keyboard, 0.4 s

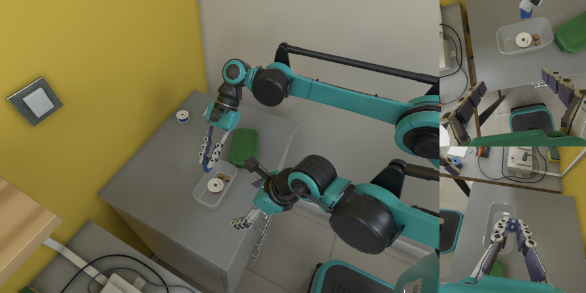R -63 579 422, -36 78 -52, -82 0 57, 16. L 37 604 292, -42 87 24, 49 0 87, 116. Camera 720, -4 78 63, 100 5 0

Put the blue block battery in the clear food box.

R> a1 f16 s47 q4 x9 L> s1
